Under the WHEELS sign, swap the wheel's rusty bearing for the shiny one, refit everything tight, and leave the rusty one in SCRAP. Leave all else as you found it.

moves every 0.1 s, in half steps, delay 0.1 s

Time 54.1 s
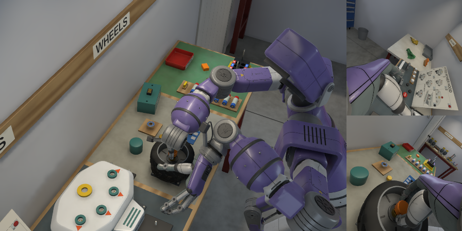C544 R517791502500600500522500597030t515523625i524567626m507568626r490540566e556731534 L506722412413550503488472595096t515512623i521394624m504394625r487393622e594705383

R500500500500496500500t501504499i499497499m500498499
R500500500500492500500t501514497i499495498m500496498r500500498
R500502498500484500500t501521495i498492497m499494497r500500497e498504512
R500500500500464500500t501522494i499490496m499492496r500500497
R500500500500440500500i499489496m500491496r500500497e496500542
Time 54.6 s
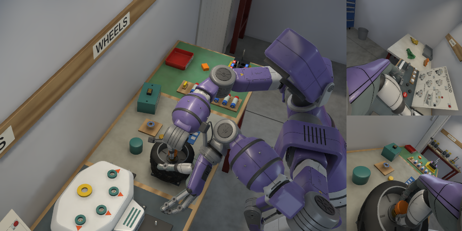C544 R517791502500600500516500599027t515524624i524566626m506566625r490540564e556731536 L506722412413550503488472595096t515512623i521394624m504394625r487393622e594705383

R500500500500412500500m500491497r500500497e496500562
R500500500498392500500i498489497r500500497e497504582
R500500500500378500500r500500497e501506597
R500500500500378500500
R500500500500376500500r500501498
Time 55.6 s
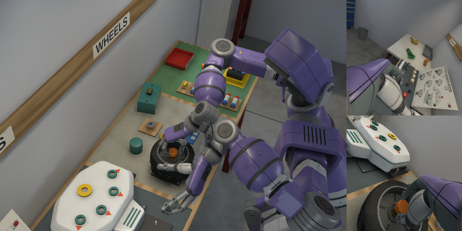C544 R517791502500600501403500476026t515525624i524567626m506566625r490542556e563729581 L505722412413550504488472595096t515512623i521394624m504394625r487393622e594705382

R502500500498404498500e521492539
R502500500498412500500
R500500500498420498500
R500500500498420498500
R500500500500418498500e492570485
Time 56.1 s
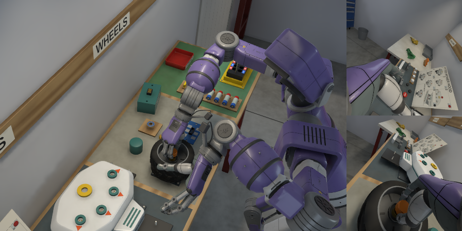C544 R517791502499600501443500418026t514526624i524567626m506567626r490542556e566729587 L506722412413550504488472595096t515512623i521394624m504394625r487393622e594705383

R500500500500416498500e488594468
R500500500500408498500
R500500500500392498500
R502500500498408500500
R502500500498452500500
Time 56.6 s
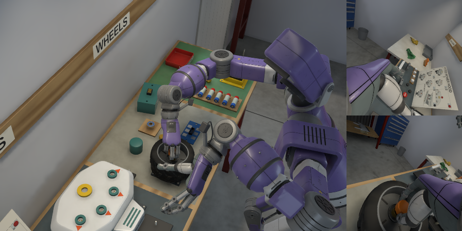C544 R517791502500600500529500404026t514525624i524566626m506567626r490542556e560745572 L506722412413550503488472595096t515512623i521394624m504394625r487393622e594705383

hold
hold
Rt502519495m500490496r500501500
R500500500502502500500t501509498i499495499m500495498
R500500500502506500500t501500500i500501500m500500501r500499500
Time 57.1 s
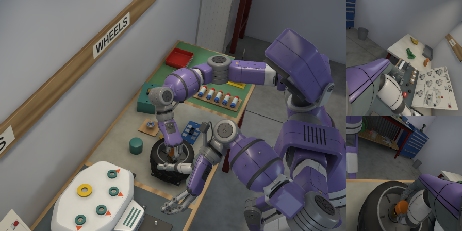C544 R517791502500600500540499408026t513525624i524566625m506567625r490543556e560745570 L506722412413550503488472595096t515512623i521394624m504394625r487393622e594705383

R500500500500524500500t500499500i500501500m500501500r500499500
R500500500500544500500t500499500i500502500m500502500
R500500502500572500500t500499500i500502500m500502500
R500500502500594500500t500497500i500503500m500503500
R500500502500602502500t501497500i500505500m500504500r500499504e528472564
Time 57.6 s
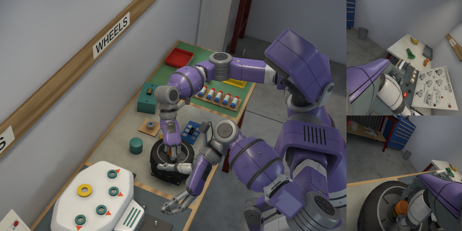C544 R517791502500600501512501401031t513523624i524569626m506569626r490542556e562745578 L506722412413550504488472595096t515512623i521394624m504394625r487393622e594705383

R502498500498596502500t501498500m500503499r500499505
R502498498498590500500t501500500r500498506e513480526
R502500498498590498500t501500500r500499506
R498500500500592500500i499500500
R498500500500598500500r500501503
